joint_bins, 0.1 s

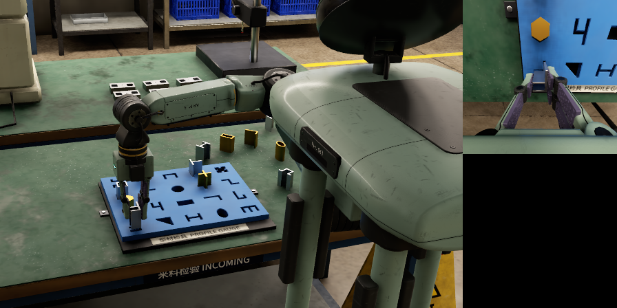R joints 7 107 -88 106 -73 88 98, 546 354 62, 0 0 -100, 2 -100 0, 23. Torso joints 619. Base. Camera -737 597 851, 84 -31 -44, -33 -94 4

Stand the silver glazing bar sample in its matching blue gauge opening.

128 128 127 128 127 127 128 28 128 128 128 128
